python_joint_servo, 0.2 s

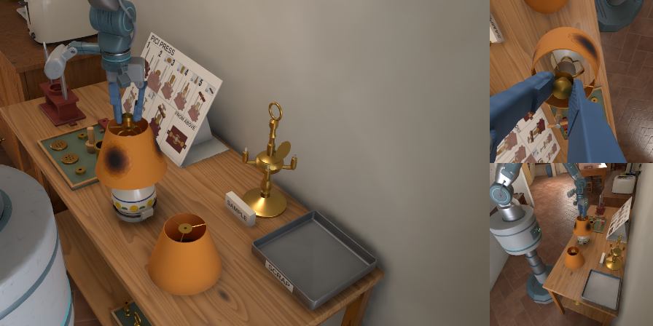R joints -21 41 111 0 29 -23, 508 184 302, 0 0 -100, -69 72 0, 25. Torso joints 414. Base. Camera -142 -660 948, 65 47 -59, 62 -78 7
arm.servo_j([-0.367, 0.709, 1.933, 0.004, 0.498, -0.402])
arm.gripper.move(0.025)
torso.move(0.414)
base.move(0.000, 0.000, 0.000)

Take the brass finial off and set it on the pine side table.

arm.servo_j([-0.366, 0.710, 1.937, 0.002, 0.494, -0.548])
arm.gripper.move(0.000)
